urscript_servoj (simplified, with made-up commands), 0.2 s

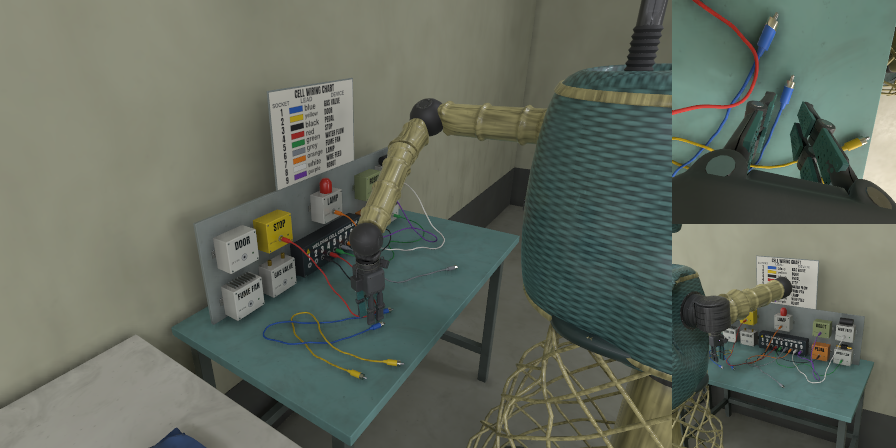R joints 92 9 59 109 -96 -63 -148, 537 130 64, -3 -5 -100, -93 36 1, 31. Torso joints 751. Base. Camera -26 971 775, 58 -71 -40, -79 -61 -3
servoj([1.6066, 0.1558, 1.0265, 1.8945, -1.6811, -1.0929, -2.5908])
rq_move(185)
set_torso([0.751])
set_base([0.000, 0.000, 0.0000])

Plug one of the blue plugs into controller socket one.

servoj([1.5939, 0.1497, 1.0138, 1.8785, -1.6899, -1.0801, -2.5773])
set_base([0.000, 0.000, 0.0001])
